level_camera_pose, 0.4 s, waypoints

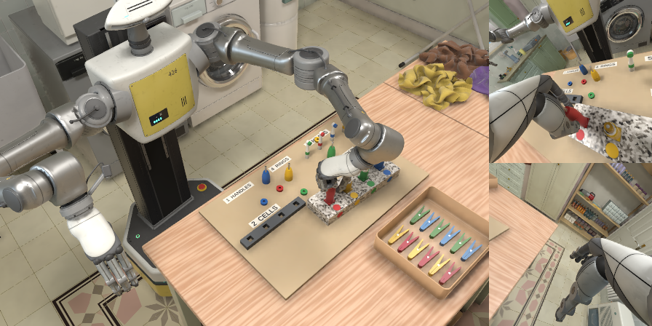R -322 827 490, 0 100 1, 58 0 -81, 104, tips 9 -10 133, 25 112 135, 7 113 135, -11 113 131. L 184 968 790, 0 100 0, 99 0 -15, 14, tips 15 -29 134, 17 -70 136, 7 -48 68, -11 -47 61. Base. Camera 1076, -4 73 68, 100 6 0
R419707373500600501558500419104t500500500i500500500m500500500r500500500 L546742448500600500599500485014t500500500i500500500m500500500r500500500 B500500500

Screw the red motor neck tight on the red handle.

R420707373500600500558500419104 L546742448500600500579499562021t499503500i500495500m499502508r500503507
